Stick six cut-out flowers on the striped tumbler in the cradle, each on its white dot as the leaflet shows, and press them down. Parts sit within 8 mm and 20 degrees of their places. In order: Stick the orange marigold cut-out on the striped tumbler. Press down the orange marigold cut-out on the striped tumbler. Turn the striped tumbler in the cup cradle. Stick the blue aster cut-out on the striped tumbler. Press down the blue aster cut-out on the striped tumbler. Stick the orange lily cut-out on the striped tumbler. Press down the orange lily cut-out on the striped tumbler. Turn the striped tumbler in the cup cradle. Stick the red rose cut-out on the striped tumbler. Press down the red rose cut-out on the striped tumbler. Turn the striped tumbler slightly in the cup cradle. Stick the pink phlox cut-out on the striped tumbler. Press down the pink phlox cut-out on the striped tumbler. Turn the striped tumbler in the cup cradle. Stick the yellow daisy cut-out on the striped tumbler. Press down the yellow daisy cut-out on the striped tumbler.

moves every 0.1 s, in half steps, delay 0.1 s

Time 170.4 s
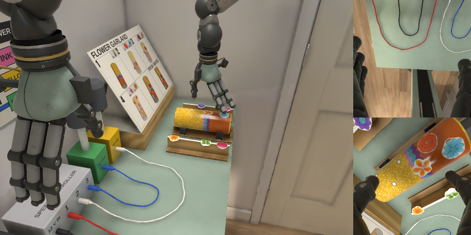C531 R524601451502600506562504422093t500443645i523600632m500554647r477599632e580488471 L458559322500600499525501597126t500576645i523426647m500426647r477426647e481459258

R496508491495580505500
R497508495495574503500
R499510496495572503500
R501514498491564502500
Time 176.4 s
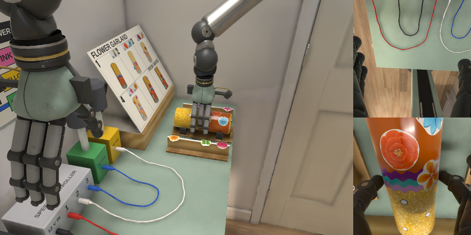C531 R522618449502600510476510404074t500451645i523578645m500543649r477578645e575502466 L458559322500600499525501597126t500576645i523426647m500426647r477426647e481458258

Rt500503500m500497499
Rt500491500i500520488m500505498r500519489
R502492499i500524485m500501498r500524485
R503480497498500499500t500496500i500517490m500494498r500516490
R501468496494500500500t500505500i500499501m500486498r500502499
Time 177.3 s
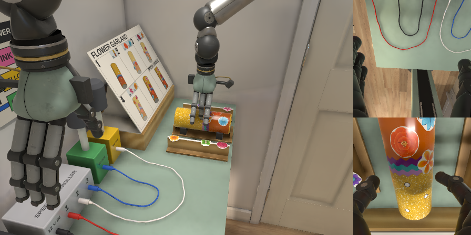C531 R523608449501600503476503403080t500444645i523600631m500541646r477601631e580497469 L458559322500600499525501597126t500576645i523426647m500426647r477426647e481458258

R512470470496500501500t500510500
R518482449t500512496e496494501
R522490440t500512491
R523494436t500510490
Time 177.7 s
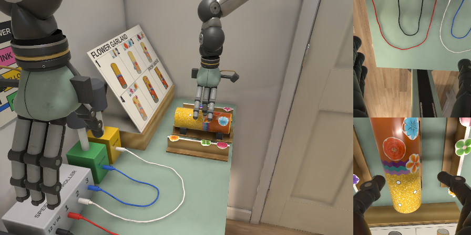C531 R525602442500600500476500403071t500455643i523603629m500543646r477602629e583493471 L458559322500600499525501597126t500576645i523426647m500426647r477426647e481458258

R527498431t500509488
R528502427t500509490
R530506425t500507498i500499501m500496500
R529514429t500500506i500496504m500491499r500497503
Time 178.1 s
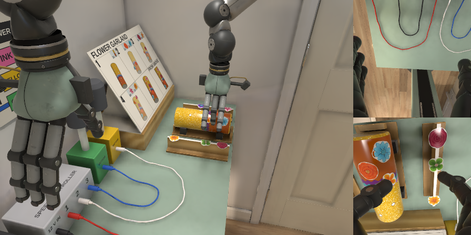C531 R531603427500600500476500403059t500466631i523603629m500543646r477602629e581496470 L458559322500600499525501597126t500576645i523426647m500426647r477426647e481458258

R526526434t500494505i500500501m500498496r500501500
R520538447t500497498m500497492
R513550468t500502493m500497488r500501499
R506556487t500501496i500501499m500493489
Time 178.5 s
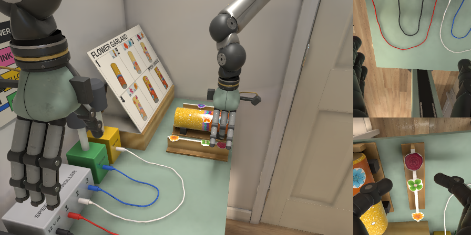C531 R535610415500600500476500403054t500465634i523601630m500537640r477602630e577503467 L458559321500600499525501597126t500576645i523426647m500426647r477426647e481458258

R503556495t500500498m500497493e489524487
R502544499m500496496e490516489
Rt500499499m500497498
R502504499t500501499m500497499
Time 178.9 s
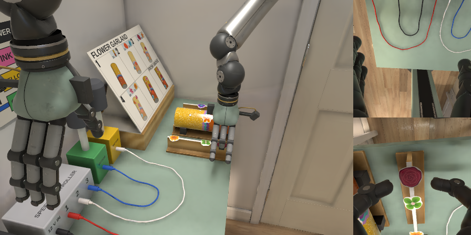C531 R536621414500600500476500403047t500466629i523601631m500531631r477600631e575508464 L458559322500600499525501597126t500576645i523426647m500426647r477426647e481458258

R502498499t500502500
Rt500504500
R500504500t500501501i500501499m500497499r500501499
R500516500i500502498m500499500r500502498
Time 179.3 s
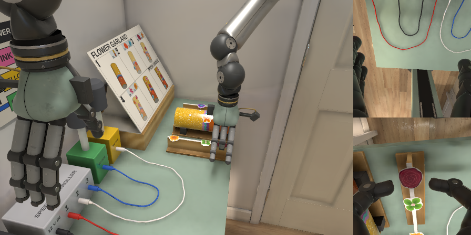C531 R536621414500600500476500403043t500468629i523601631m500529630r477600631e575508464 L458559321500600499525501597126t500576645i523426647m500426647r477426647e481458258

R501520498t500501500m500500501r500503497
R501514498i500503497m500501501
R502506499m500501500
hold
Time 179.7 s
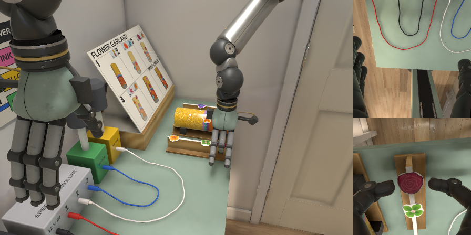C531 R535624414500600500476500403042t500469629i523601631m500528631r477600631e575510462 L458559322500600499525501597126t500576645i523426647m500426647r477426647e481458258

hold
Rt500502500i500502498m500498500r500503498
Rt500506500m500495500
hold
Rm500495500
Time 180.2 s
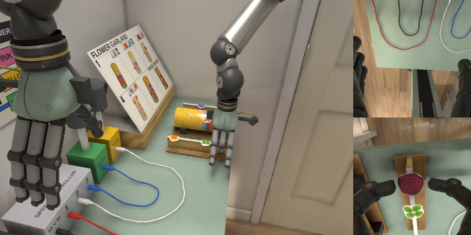C531 R535625414500600500476500403039t500471629i523600632m500527631r477601630e575510462 L458559322500600499525501597126t500576645i523426647m500426647r477426647e481458258

Rt500503500m500495500
Rt500502500m500495500
Rt500498500m500495500
Rt500499500m500499500
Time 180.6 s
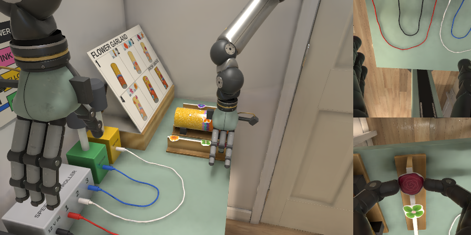C531 R535625414500600500476500403029t500475629i523600632m500521631r477602629e575510462 L458559322500600499525501597126t500576645i523426647m500426647r477426647e481458258

Rt500500499i500501499m500498499r500498502
Rr500496504
Rt500502499i500499500m500497499r500494505
Rr500497503
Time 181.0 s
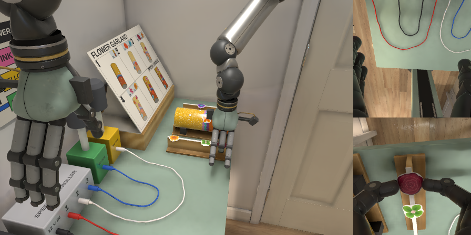C531 R535625414500600500476500403028t500474629i523599633m500520630r477600631e575510462 L458559321500600499525501597126t500576645i523426647m500426647r477426647e481458258

hold
Rr500499501
Rt500501500i500504497r500499500
R502498499r500501499
Rm500499500r500501499
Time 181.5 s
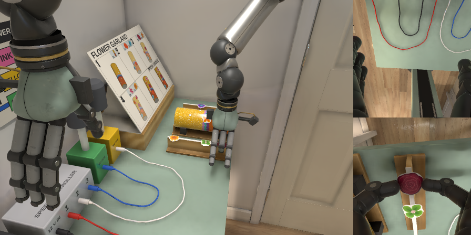C531 R535624414500600500476500403027t500475628i523595636m500519630r477597634e575510462 L458559321500600499525501597126t500576645i523426647m500426647r477426647e481458258

Rt500501500m500498500r500499500
R501496498r500499501
R501494498i500501499
R501492498t500502500
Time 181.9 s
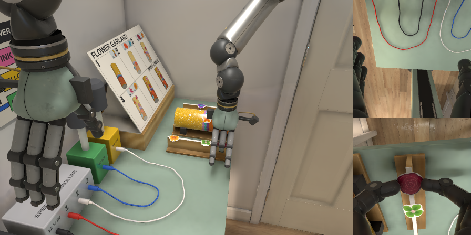C531 R535624414500600500476500403025t500475629i523598633m500518630r477597634e575510463 L458559322500600499525501597126t500576645i523426647m500426647r477426647e481458258

R502486499
R502464499r500500499
R500440500498500501500r500501499
R498426508r500501499
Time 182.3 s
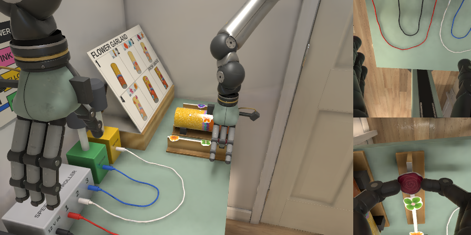C531 R535618414500600500476500403025t500476629i523597634m500518631r477597634e576508464 L458559322500600499525501597126t500576645i523426647m500426647r477426647e481458258

R493426519498500499500m500498499
R482438545496500499500
R471456571
R465478584496500501500
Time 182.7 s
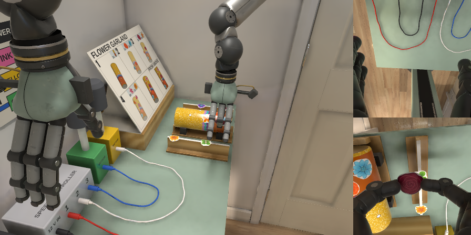C531 R532604421499600497476497403024t500476629i523597634m500518631r477598633e580499468 L458559321500600499525501597126t500576645i523426647m500426647r477426647e481458258

R462490587
R463496585498500501500
R467498576498500501500
R470498573e491488502
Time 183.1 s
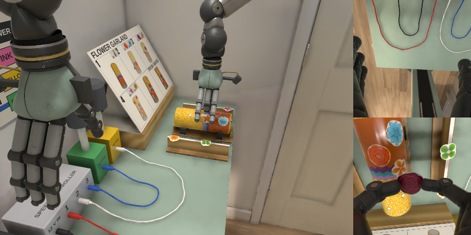C531 R524603440499600494476494403024t500476629i523597634m500518631r477598633e584494471 L458559322500600499525501597126t500576645i523426647m500426647r477426647e481458258

R473498563498502501500
R484498537
R496498514
hold
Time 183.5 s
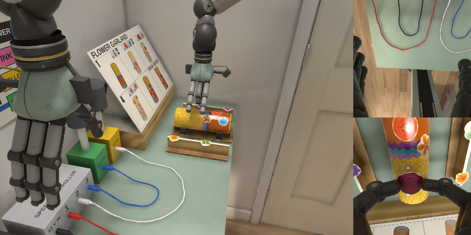C531 R519602451498600492475492403024t500476629i523597634m500518631r477598633e583492471 L458559322500600499525501597126t500576645i523426647m500426647r477426647e481458258

hold
hold
hold
hold
R501500496
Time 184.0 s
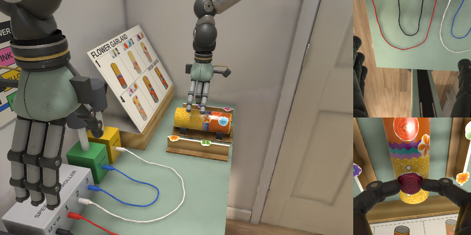C531 R520602451498600493475493403024t500476629i523597634m500518631r477598633e583492471 L458559322500600499525501597126t500576645i523426647m500426647r477426647e481458258

hold
R503498497
hold
hold
R503512497
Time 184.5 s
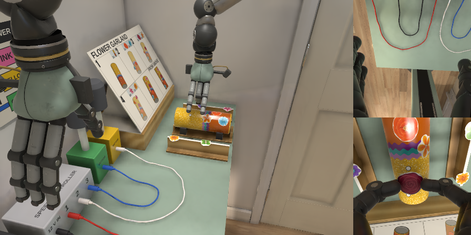C531 R520603451498600493475493403024t500476629i523597634m500518631r477598633e583492471 L458559322500600499525501597126t500576645i523426647m500426647r477426647e481458258

R503528497498498499500
R505536497
R502534499499500502500
R502526499
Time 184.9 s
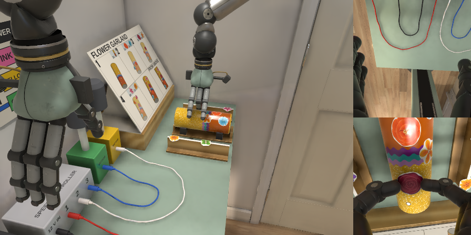C531 R520609451498600492476492403024t500476629i523597634m500518631r477598633e582494470 L458559322500600499525501597126t500576645i523426647m500426647r477426647e481458258

R502516499
R501510496
R501504496500500500500i500504497
R501500498t500500499m500501500r500501499
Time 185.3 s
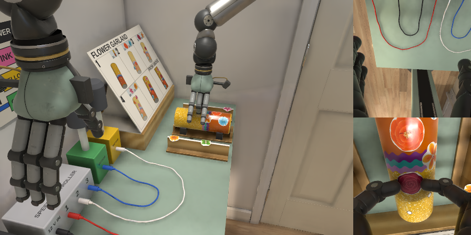C531 R520613451498600492476491403024t500476629i523597634m500518630r477598633e581497469 L458559322500600499525501597126t500576645i523426647m500426647r477426647e481458258

R502500499t500498500m500505500r500503498
Rt500496500i500503497m500508500r500504496
hold
Ri500502498r500501499
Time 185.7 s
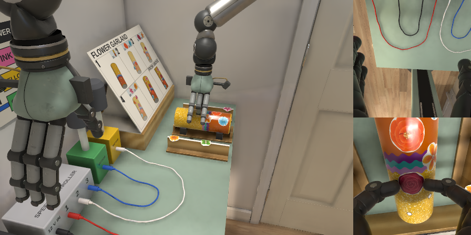C531 R520613451498600492476491403031t500474629i523601631m500523630r477601630e581497469 L458559322500600499525501597126t500576645i523426647m500426647r477426647e481458258

Rr500504496
Rr500504496
hold
R501496498t500497500m500503500r500503498
R501494498r500502498
R501488498r500503497
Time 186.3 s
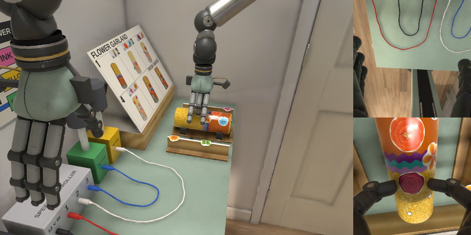C531 R520613451498600492476491403038t500471629i523602629m500527630r477601631e581497469 L458559322500600499525501597126t500576645i523426647m500426647r477426647e481458258

R502486499
R502490499
hold
R501496498
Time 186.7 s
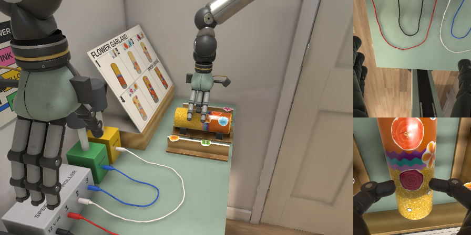C531 R520611451498600492476491403041t500470629i523602629m500529630r477603629e582496470 L458559322500600499525501597126t500576645i523426647m500426647r477426647e481458258

hold
hold
hold
R500494484491500502500
R496492470484500504500
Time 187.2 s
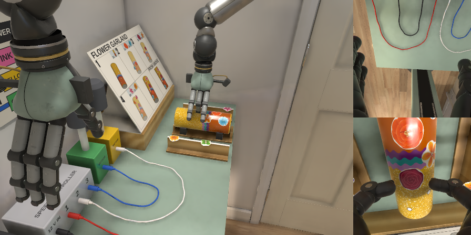C531 R520611451498600492476491403041t500470629i523602629m500529630r477603629e581496470 L458559322500600499525501597126t500576645i523426647m500426647r477426647e481458258

R495490465482500506500
R497490466482500504500
R497496479
R498506491498500501500
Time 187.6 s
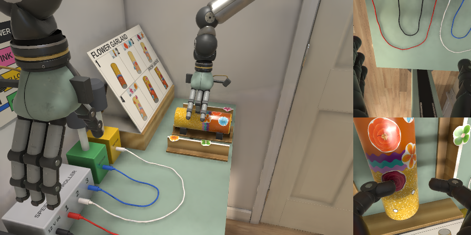C531 R519609444495598479476479405041t500470629i523602629m500529630r477603629e583496470 L458559322500600499525501597126t500576645i523426647m500426647r477426647e481458258

R501510498
R502508499
hold
R503504497t500499502
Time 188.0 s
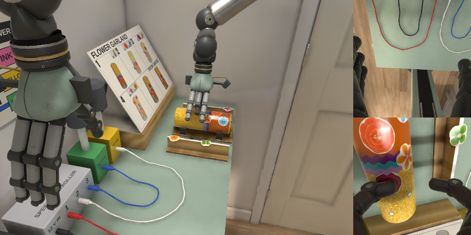C531 R518611444494597478476478406041t500471628i523602629m500529630r477603629e583497470 L458559322500600499525501597126t500576645i523426647m500426647r477426647e481458258

hold
hold
R501490496t500498503
R503474497t500496503m500502500
R502466499504500499500t500494504m500505503
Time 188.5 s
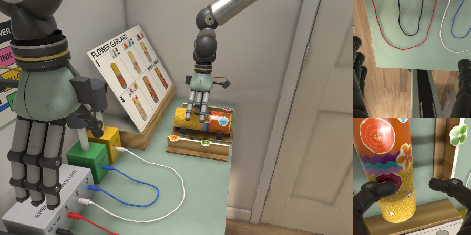C531 R518610443495598479476478405041t500470629i523602629m500529630r477603629e583496470 L458559322500600499525501597126t500576645i523426647m500426647r477426647e481458258

R504466501509500498500t500492507m500508508
R507464504513500497500t500490510m500510511
R510466509516500496500t500490512m500510512
R515482514518500494500t500490509m500511509
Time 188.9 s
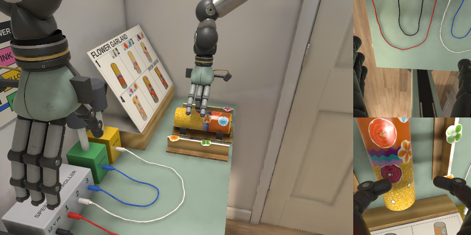C531 R519603444496599484476484404058t500462636i523602629m500537638r477603629e584493471 L458559322500600499525501597126t500576645i523426647m500426647r477426647e481458258

R518498519518500496500t500490505m500511505
R515512514514500495500t500489502m500510502
R510524509511500497500m500507500
R506538502504500499500t500494500m500504500
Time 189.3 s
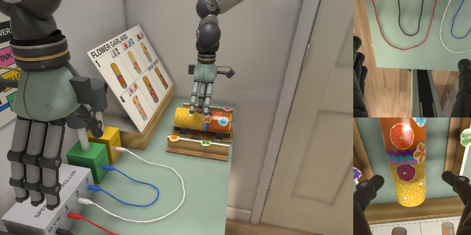C531 R522602449499600496475496403084t500449645i523602629m500551647r477603629e584493471 L458559322500600499525501597126t500576645i523426647m500426647r477426647e481458258

R504546501498500501500e485514494
R502548501493500502500e488518493
R502544501491500504500e493516494
R502534499491500504500e495514495
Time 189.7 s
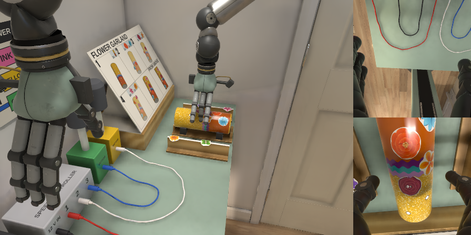C531 R523612449499600496475496403093t500444645i523602629m500555647r477603629e582496470 L458559322500600499525501597126t500576645i523426647m500426647r477426647e481459258

R501522498493500502500e495514495
R503512497496500501500
R502504499498500501500t500503500m500498500
Rt500507500m500495500
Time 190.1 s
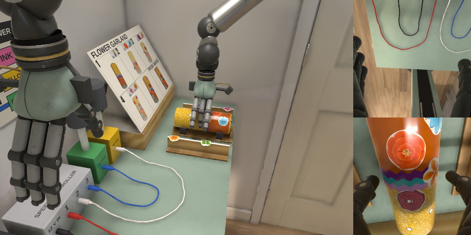C531 R523618449498599490476490404094t500443645i523602629m500555647r477603629e581499469 L458559322500600499525501597126t500576645i523426647m500426647r477426647e481459258

Rt500510500m500492500
R501498496t500510497m500490498
Rt500508497m500489493
Rt500506496m500495497
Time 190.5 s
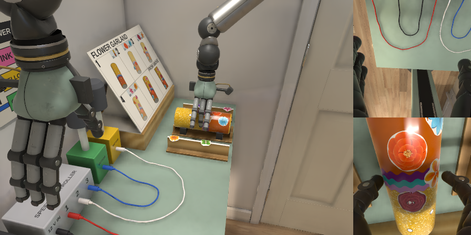C531 R523618449497599490475489404078t500452645i523602629m500547646r477603629e582499469 L458559322500600499525501597126t500576645i523426647m500426647r477426647e481459258

Rt500493501m500497497
Rt500499502i500499501m500494501r500499501
Rt500504502i500494505m500487500r500495505
Rt500510501m500483499r500494505
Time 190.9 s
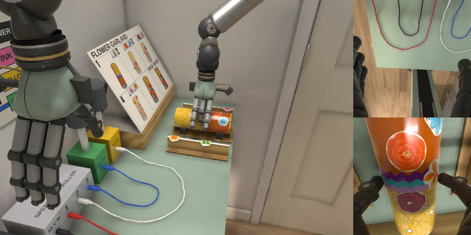C531 R523618449497599490475489404074t500450644i523602629m500541642r477603629e582499469 L458559322500600499525501597126t500576645i523426647m500426647r477426647e481459258

R502498501i500494505r500494505
Rt500512500i500494505m500484494r500494505
Ri500493505r500494505
Rt500511500i500493505r500493505
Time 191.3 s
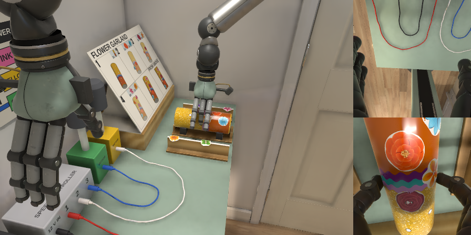C531 R523618449497599490476489404069t500452645i523596635m500539643r477596635e582499469 L458559321500600499525501597126t500576645i523426647m500426647r477426647e481459258

Ri500493504
Ri500493504
Ri500494504r500496502
Ri500494503r500495503
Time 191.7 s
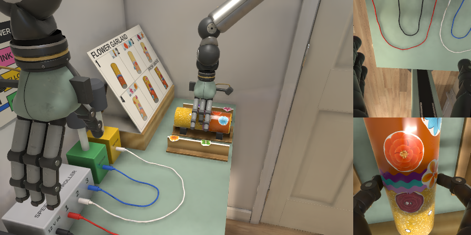C531 R523618449497599490475489404069t500452645i523587641m500539641r477589640e582499469 L458559322500600499525501597126t500576645i523426647m500426647r477426647e481459258

R502494499
R502492499i500498501m500485497r500495503
R501492498505500497500i500497501
R500494494511500497500
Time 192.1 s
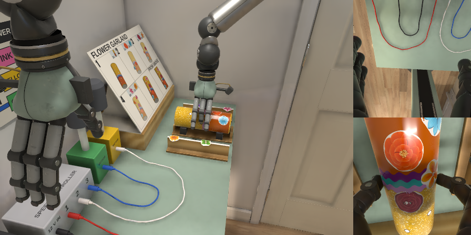C531 R523618449497599490475489404069t500452645i523581644m500538641r477584643e582498469 L458559322500600499525501597126t500576645i523426647m500426647r477426647e481459258

R500496492519500497500
R500496492524500496500
R500496494522500496500
R499498496516498496500
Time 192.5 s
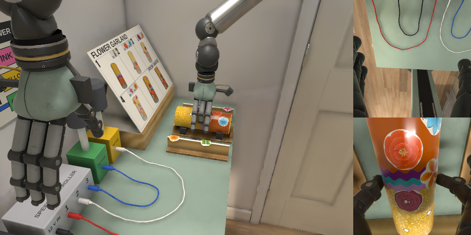C531 R523618449500600502475502403068t500452645i523578645m500538641r477582644e578500468 L458559322500600499525501597126t500576645i523426647m500426647r477426647e481459258

R501502498509500496500
R502504499504500499500t500508499i500499500m500489498
R502504499t500503500i500499500m500496500
Rt500499500i500501500m500500501
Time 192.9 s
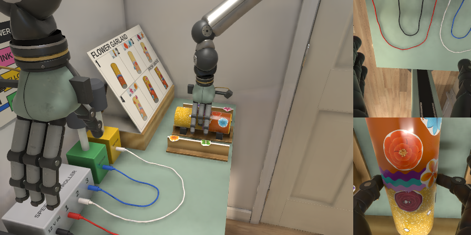C531 R523618449502599510475510404068t500452645i523578645m500538640r477582644e575501467 L458559322500600499525501597126t500576645i523426647m500426647r477426647e481459258

Ri500501500m500500501
Rt500499500m500500502
Rt500499500m500500503
Rt500496500m500502505
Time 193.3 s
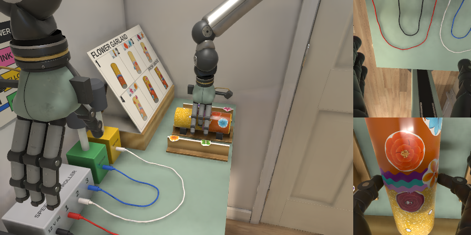C531 R523618449502599510476510404072t500451645i523579645m500541642r477582644e575501466 L458559322500600499525501597126t500576645i523426647m500426647r477426647e481459258

Rt500491500i500508496m500508505r500507496
Rt500492500i500514492m500512504r500511493
Rt500495500i500516491m500508501r500515490
Rt500499500i500513491m500503499r500513490
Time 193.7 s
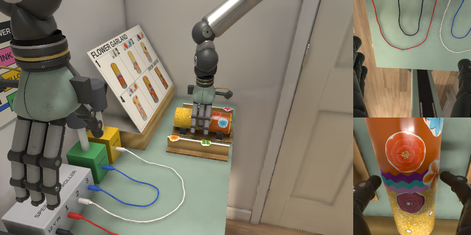C531 R523619449502599510476510404086t500445645i523585642m500549647r477587641e575502466 L458559322500600499525501597126t500576645i523426647m500426647r477426647e481459258

Rt500501500i500511492r500509493
Rt500502500i500505496r500506495
Rt500503500i500507494
Ri500504496r500502498
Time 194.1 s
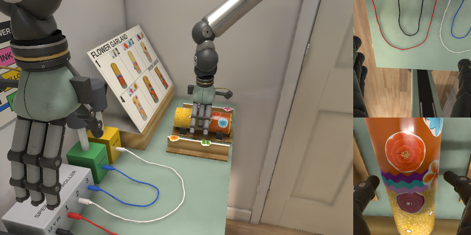C531 R523619449502599510476510404090t500444645i523598633m500552647r477600631e575502466 L458559322500600499525501597126t500576645i523426647m500426647r477426647e481459258

R501496498
R501486498498500499500i500501499
R501472498496500501500m500498500
R502460499493500502500t500504500m500495500
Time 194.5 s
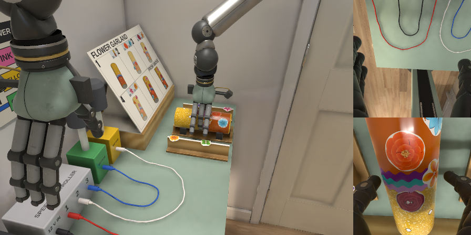C531 R523618449502600509476510403088t500446645i523602630m500552647r477602630e575501467 L458559322500600499525501597126t500576645i523426647m500426647r477426647e481459258

R504452499489500503500t500508500m500491499
R502448501489500503500t500511496m500489494
R503450503491496502500t500510495m500488490
R512460509494470500500t500507494m500489487
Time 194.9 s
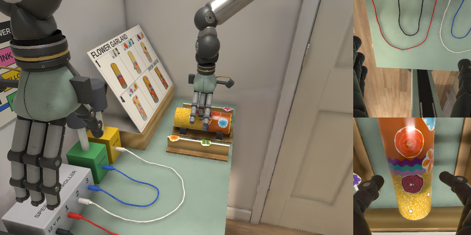C531 R523608449500600503476503403073t500452645i523603629m500543645r477602629e581496470 L458559322500600499525501597126t500576645i523426647m500426647r477426647e481459258

R520474518496442499500t500505493m500490489
R525480523500428500500t500507490m500497494
R527482522500424500500t500509489m500497497
R533486525500418500500t500507495m500499499
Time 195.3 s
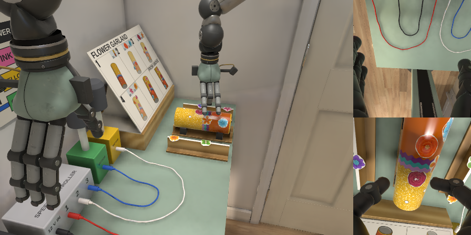C531 R526602452500600500511500401051t500462637i523603629m500530631r477602629e586490472 L458559322500600499525501597126t500576645i523426647m500426647r477426647e481459258

R534490528500416500500t500500503i500497502m500495498r500497502
R535492530500408500500t500496503i500500499m500499500r500501500e521476506
R535494530500406500500t500499498i500501499
R537498533500402500500t500503496m500501501
